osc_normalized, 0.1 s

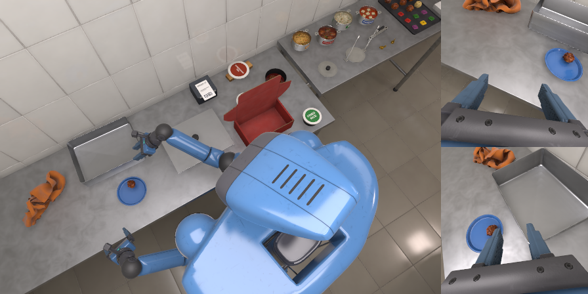R 627 208 157, 33 64 -69, 87 -49 -5, 45. L 364 502 108, 76 8 -64, 11 -99 0, 94. Base. Camera -59 216 1496, 31 -23 -92, -63 -77 -2

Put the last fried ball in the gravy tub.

[-0.087, 0.124, -0.085, 0.007, -0.028, 0.001, 0.04, 0.000, 0.000, 0.000, 0.000, 0.000, 0.000, -1.00, 0.000, 0.000, 0.000]
